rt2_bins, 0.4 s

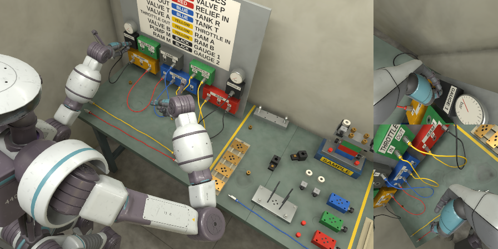R 589 -65 1028, -5 93 -35, 40 -30 -87, 16, tips 21 33 153, 23 83 155, 8 54 93. L 842 339 1025, 97 -20 -15, 1 -57 82, 0, tips 26 -55 150, 35 -71 155, 7 -65 148. Base. Camera -68 -651 2067, 50 32 -80, 56 -83 2

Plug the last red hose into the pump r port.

0 128 128 128 128 128 128 221 128 128 128 128 128 128 128 128 128 120 128 128 128 128 128 255 128 128 128 128 128 128 128 128 128 128 128 128
